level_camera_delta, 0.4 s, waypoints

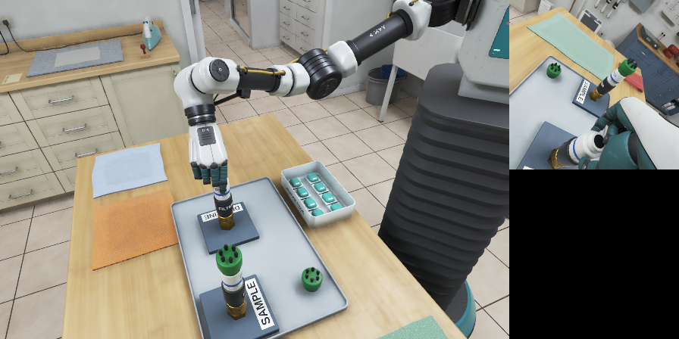R -100 486 549, 0 100 0, 24 0 -97, 21, tips 15 22 124, 15 71 126, 7 43 74, -10 40 66, -21 39 60. Base. Camera 656, -3 64 77, 100 5 0

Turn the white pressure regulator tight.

R500499501501538501482t502526493i503476492m500500495r500500495l501501495 B501500500
